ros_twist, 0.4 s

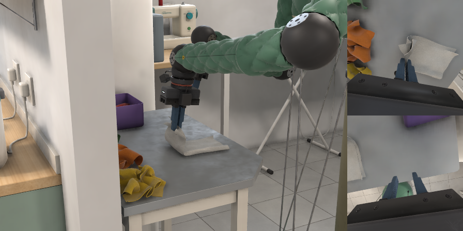R 505 -203 102, 27 5 -96, 17 -99 0, 39. L 629 58 80, 14 2 -99, -98 -16 -14, 5. Base. Camera 1019 1442 560, -25 -92 -30, -96 27 -2

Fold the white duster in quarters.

right_twist: {linear: {x: 0.000, y: 0.000, z: 0.000}, angular: {x: 0.00, y: 0.00, z: 0.00}}
right_gripper: {position: 0.039}
left_twist: {linear: {x: -0.089, y: -0.004, z: 0.029}, angular: {x: 0.05, y: -0.24, z: -0.02}}
left_gripper: {position: 0.001}
cmd_vel: {linear: {x: 0.000, y: 0.000}, angular: {z: 0.000}}
